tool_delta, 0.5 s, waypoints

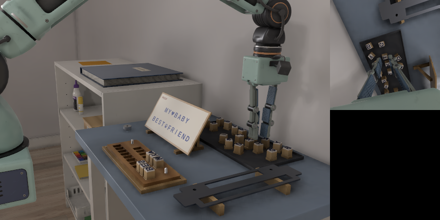R 238 267 795, -2 100 0, -90 -2 -44, 25. Base. Camera 333, 0 26 96, 100 0 0

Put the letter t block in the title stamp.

R500500528501500500500 B500500500
